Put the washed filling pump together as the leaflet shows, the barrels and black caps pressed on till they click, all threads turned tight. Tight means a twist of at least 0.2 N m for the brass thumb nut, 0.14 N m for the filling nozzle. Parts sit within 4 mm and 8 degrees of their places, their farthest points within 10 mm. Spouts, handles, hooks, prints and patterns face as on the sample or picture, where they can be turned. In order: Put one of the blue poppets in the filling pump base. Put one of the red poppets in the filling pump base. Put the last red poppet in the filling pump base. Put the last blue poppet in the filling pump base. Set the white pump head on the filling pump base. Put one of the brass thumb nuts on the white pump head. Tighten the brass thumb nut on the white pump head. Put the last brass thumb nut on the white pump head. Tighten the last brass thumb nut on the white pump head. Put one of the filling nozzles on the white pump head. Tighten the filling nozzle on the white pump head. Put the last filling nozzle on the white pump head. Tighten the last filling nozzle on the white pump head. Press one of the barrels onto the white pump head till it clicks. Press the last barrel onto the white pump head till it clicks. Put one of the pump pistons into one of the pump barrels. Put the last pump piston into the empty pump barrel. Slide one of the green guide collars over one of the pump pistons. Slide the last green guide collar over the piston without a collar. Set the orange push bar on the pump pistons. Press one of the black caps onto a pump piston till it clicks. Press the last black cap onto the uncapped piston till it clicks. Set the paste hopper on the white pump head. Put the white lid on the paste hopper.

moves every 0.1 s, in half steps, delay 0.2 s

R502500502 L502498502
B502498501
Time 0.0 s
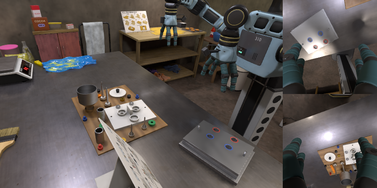C532 R540562493500600500523500403112t519434631i519566631m481566631r481434631e588520551 L574572394500600500477500597112t519566631i519434631m481434631r481566631e644529365

B506494502
L500500502 B512488504
B518482506
B524476508
B529471510
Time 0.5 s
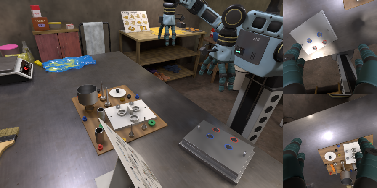C532 R535561495500600500525500403112t519434631i519566631m481566631r481434631e582520553 L570571395500600500476500597112t519566631i519434631m481434631r481566631e640529368

B534466512
B538462513
R502498502 B542458514
B545455516
B548453517
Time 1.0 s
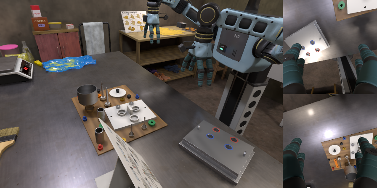C532 R511562502500600500529500404112t519434631i519566631m481566631r481434631e556520563 L551572405500600500471500596112t519566631i519434631m481434631r481566631e623529380

B550451517
B551450517
B551449517
B550450517
B549451517
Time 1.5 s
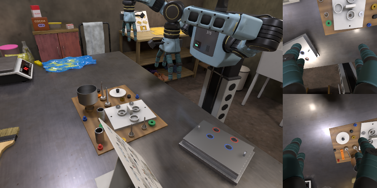C532 R478562510500600500535500406112t519434631i519566631m481566631r481434631e519520574 L524572416500600500465500594112t519566631i519434631m481434631r481566631e597529395

B547453517
B545456516
B542459514
B538462513
B533467511
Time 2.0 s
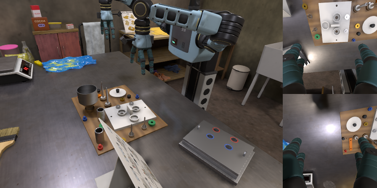C532 R446562516500600500540500409112t519434631i519566631m481566631r481434631e484520582 L498572424500600500460500592112t519566631i519434631m481434631r481566631e572529408

B528472510
B522477508
B517483506
B511489503
B505495502
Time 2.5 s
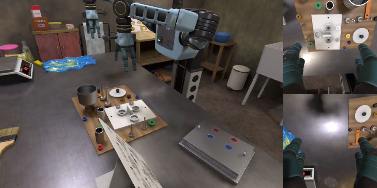C532 R427562519500600500544500410112t519434631i519566631m481566631r481434631e464520586 L482571429500600500456500590112t519566631i519434631m481434631r481566631e558529415

B506501501
B515507500
B524511500
B524510500
B515506500
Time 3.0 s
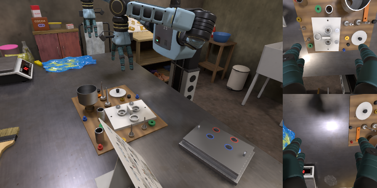C532 R422561513500600500544500410112t519434631i519566631m481566631r481434631e458520581 L478571423500600500456500590112t519566631i519434631m481434631r481566631e552529411

hold
hold
hold
hold
hold
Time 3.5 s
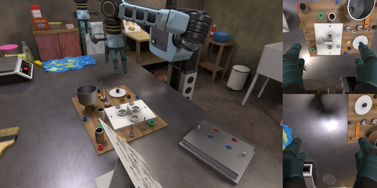C532 R422561512500600500544500410112t519434631i519566631m481566631r481434631e455520579 L477571422500600500456500590112t519566631i519434631m481434631r481566631e551529408

hold
hold
hold
hold
hold
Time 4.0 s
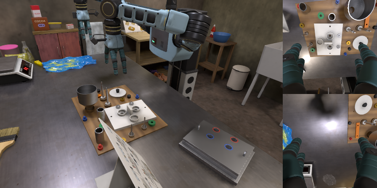C532 R420562511500600500544500410112t519434631i519566631m481566631r481434631e455520578 L475572421500600500456500590112t519566631i519434631m481434631r481566631e550529408

hold
hold
Le494512497
Le489530491
Le485542490
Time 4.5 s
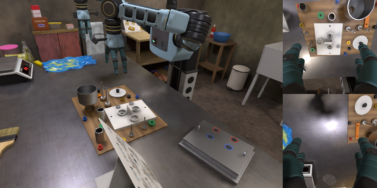C532 R420562511500600500544500410112t519434631i519566631m481566631r481434631e455520578 L475572421500600500456500590112t519566631i519434631m481434631r481566631e550529408

Le483548490
Le479550493
Le479546495
hold
hold
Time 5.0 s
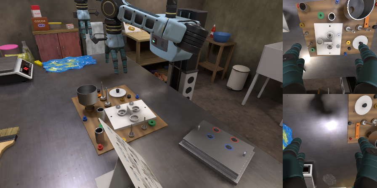C532 R420562511500600500544500410112t519434631i519566631m481566631r481434631e455520578 L475571421500600500456500590112t519566631i519434631m481434631r481566631e547539406

hold
hold
hold
L515512520502500498500t500490500i500510500m500510500r500490500
L527526539501498496500t500488500i500512500m500512500r500488500e512498496
L541548561503498494500t500489500i500511500m500511500r500489500
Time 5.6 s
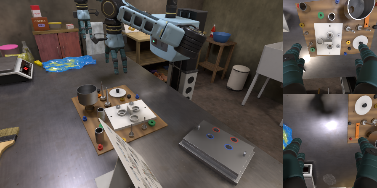C532 R420562511500600500544500410112t519434631i519566631m481566631r481434631e455520578 L476572422500600500456500590112t519564631i519436631m481436631r481564631e547541405

L546562572505498491500t500489500i500511500m500511500r500489500
L551574580507498489500t500489500i500511500m500511500r500489500
L551578582507498489500t500489500i500511500m500511500r500489500
L552578584507498489500t500489500i500511500m500511500r500489500
L554578584507498489500t500489500i500511500m500511500r500489500
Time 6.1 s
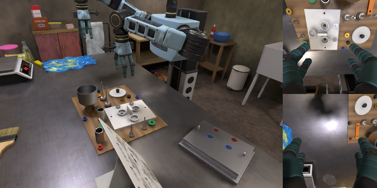C532 R420562511500600500544500410112t519434631i519566631m481566631r481434631e455520578 L487588439508600503455500589072t519543631i519455631m481455631r481545631e550544404

L554578584507498489500t500489500i500511500m500511500r500489500
L551580582507498489500t500488500i500511500m500511500r500489500
L549582580507498491500t500488500i500512500m500512500r500488500
L547586576507498491500t500492500i500512500m500512500r500488500
L544592571507498489500t500494499i500506499m500506499r500494499
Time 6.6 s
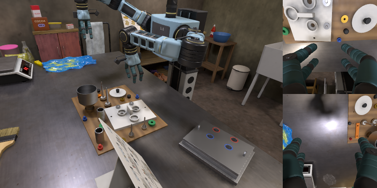C532 R420562511500600500544500410112t519434631i519566631m481566631r481434631e455520578 L498606457515599507453501588037t519525632i519471632m481471632r481529632e549551404

L539596561507498489500i500506499m500506499r500494499
L528588545507498491500t500493498i500509497m500509497r500491497
L520574528505498493500t500499500i500503500m500503500r500497500
L510546513t500494498i500510497m500510497r500490497
L505522505t500502501i500498501m500498501r500502501
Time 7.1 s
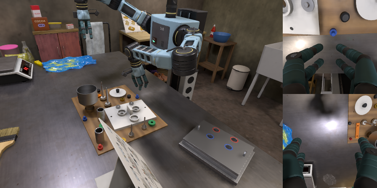C532 R420562511500600500544500410112t519434631i519566631m481566631r481434631e455520578 L505624467522597511452501588021t519518630i519481630m481481630r481519630e544560405

Li500498501m500498501r500502501
hold
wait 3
L502498502
hold
hold
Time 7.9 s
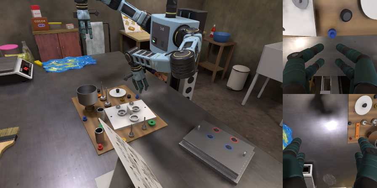C532 R420562511500600500544500410112t519434631i519566631m481566631r481434631e455520578 L505627468523597512452500588024t519520631i519480631m481480631r481520631e544561406

L502498502
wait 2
L492512501
L484526502502500500500
L486538502
L492542501
L498530500
hold
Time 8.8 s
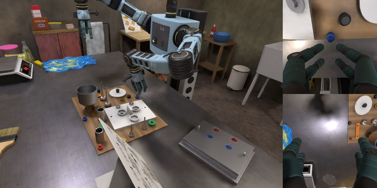C532 R420562511500600500544500410112t519434631i519566631m481566631r481434631e455520578 L503632468523596513452500588024t519520631i519480631m481480631r481520631e542564407

hold
L502500502t500495500i500504500m500504500r500496500
hold
Lt500495500i500504500m500504500r500496500
Lt500495500i500504500m500504500r500496500
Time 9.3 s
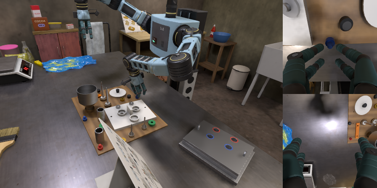C532 R420562511500600500544500410112t519434631i519566631m481566631r481434631e455520578 L503634468523596513452500588020t519518631i519482631m481482631r481518631e542565407

Lt500495500i500504500m500504500r500496500
Lt500495500i500504500m500504500r500496500
Lt500495500i500504500m500504500r500496500
Lt500500499i500499500m500504500r500496500
Lt500501499m500504500r500496500
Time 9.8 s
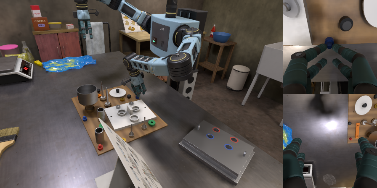C532 R420562511500600500544500410112t519434631i519566631m481566631r481434631e455520578 L503634468523596513452500588009t519511631i519486631m481487631r481513631e542565407

Lm500504500r500496500
Lm500504500r500496500
Lt500501500i500501500m500504500r500496500
Lt500497499i500506498m500505498r500495498
Lt500491496i500516494m500513493r500487493
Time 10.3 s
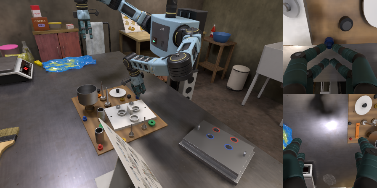C532 R420562511500600500544500410112t519434631i519566631m481566631r481434631e455520578 L503634468523596513452500588011t519512631i519485631m481493631r481507631e542565407

Lt500485493i500523488m500521487r500479487
Lt500485493i500522488m500521487r500479487
L502498502t500488495i500518491m500518490r500482490
L502496500t500496499i500509497m500512494r500488494
L502490500t500496499i500509497m500514493r500486493
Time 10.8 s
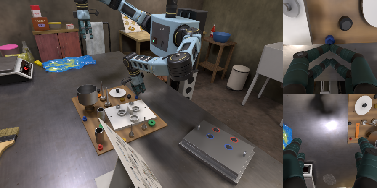C532 R420562511500600500544500410112t519434631i519566631m481566631r481434631e455520578 L503634468523597513452500588000t519505628i519494628m481495630r481505630e542565407

L502484500t500495498i500510496m500515492r500485492
L502478502t500501503i500493503m500501501r500499501
L502482502
Lt500499502
Lt500498499i500505499m500507497r500493497
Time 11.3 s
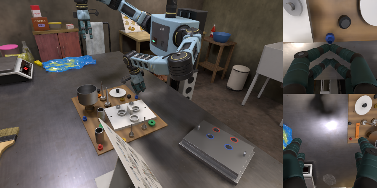C532 R420562511500600500544500410112t519434631i519566631m481566631r481434631e455520578 L503630468523597513452500588002t518507631i519489631m481493632r481507632e542563406

Lt500491496i500516494m500516492r500484492
Lt500486492i500524488m500524486r500476486
L502496502m500524486r500476486
L502486502t500496496i500511494m500513492r500487492
L500478500t500510500i500495499m500494498r500506498
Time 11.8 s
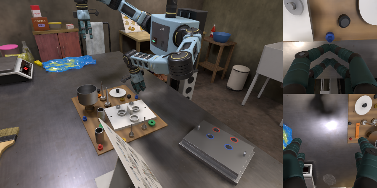C532 R420562511500600500544500410112t519434631i519566631m481566631r481434631e455520578 L503630468523596513452500588000t518504630i519493630m481495631r481505631e542563406

L494480497t500517501i500485501m500484500r500516500
L491486495t500515502m500484501r500516501
hold
Lm500495501r500505501
Lm500499500r500501500
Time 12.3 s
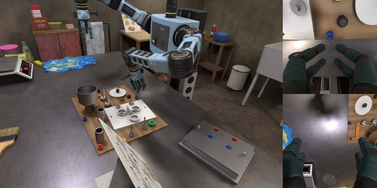C532 R420562511500600500544500410112t519434631i519566631m481566631r481434631e455520578 L501627467523596513452500588024t518521631i519480631m481480631r481520631e542562406

Lt500499500i500500501
Lt500499500
L502504502i500501500m500501500r500499500
L502518502498500500500
L502532502
L502540502
L502536500
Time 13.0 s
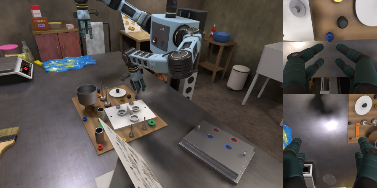C532 R420562511500600500544500410112t519434631i519566631m481566631r481434631e455520578 L501629468523597512452500588025t518521631i519480631m481480631r481520631e541563407

L502524502
hold
hold
Lt500495500i500505500m500506500r500495500
hold
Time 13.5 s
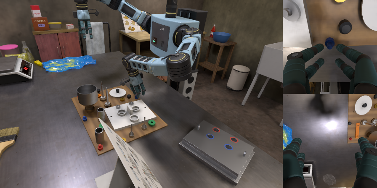C532 R420562511500600500544500410112t519434631i519566631m481566631r481434631e455520578 L501634468523597512452500588025t518521631i519480631m481480631r481520631e541565407

Lt500495500m500506500r500495500
Lt500495500i500505500m500506500r500495500
Lt500495500i500505500m500506500r500495500
Lt500495500i500505500m500506500r500495500
Li500505500m500506500r500495500
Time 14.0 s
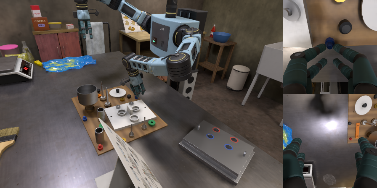C532 R420562511500600500544500410112t519434631i519566631m481566631r481434631e455520578 L501634468523597512452500588009t518512631i519487631m481489631r481512631e541565407

Lt500500499i500499500m500506500r500495500
Lr500495500
Lt500496499i500505499m500503499r500497499
Lt500490497i500515494m500511494r500489494
Lt500485494i500523489m500520488r500481489
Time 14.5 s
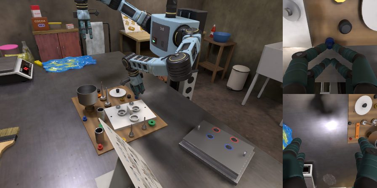C532 R420562511500600500544500410112t519434631i519566631m481566631r481434631e455520578 L501634468523597512452500588008t518511631i519487632m481494632r481508631e541565407

L502498500t500483492i500526487m500522486r500478487
L502492500
L502486500i500525487
L502480502t500490496i500518491m500517491r500483491
L502480502t500494498i500511495m500514493r500486493
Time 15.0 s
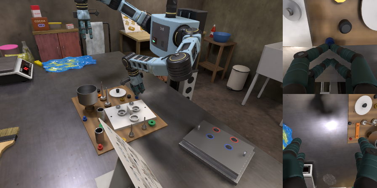C532 R420562511500600500544500410112t519434631i519566631m481566631r481434631e455520578 L502633467523597512452500588000t518505629i519494629m481496630r481506630e541565407

L500484502t500493497i500513494m500515492r500485492
Lt500492496i500514492m500517490r500483491
Lt500491495i500516491m500518489r500482490
Lt500490496i500517491m500520489r500481490
Lt500490495i500518490m500520488r500479489
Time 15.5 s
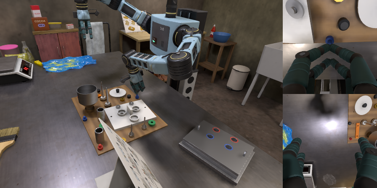C532 R420562511500600500544500410112t519434631i519566631m481566631r481434631e455520578 L501630468523597512452500588000t518505629i519494630m481496630r481506630e541564407

L502494502t500491496i500516491m500518489r500482490
L502486502t500500498i500505496m500506495r500493495
L504478501t500512501i500490500m500490499r500509499
L506480501t500516502i500484502m500483501r500515501
L506484503
Li500491501
Lt500502500
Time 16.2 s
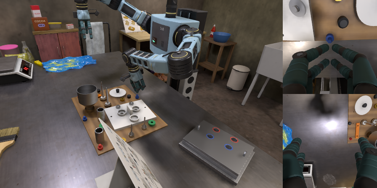C532 R420562511500600500544500410112t519434631i519566631m481566631r481434631e455520578 L502627468523597512452500588017t518517630i519485630m481485630r481515630e542562406

Li500499500m500499500r500501500
hold
Lt500499500i500501500
L502506502
L502520502
L504534501
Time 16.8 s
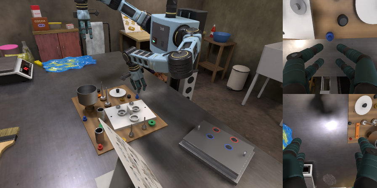C532 R420562511500600500544500410112t519434631i519566631m481566631r481434631e455520578 L502627468523597512452500588025t518520631i519479631m481479631r481521631e542562406

L504540499
L504534499
L502520500
L500508502500500502500
hold
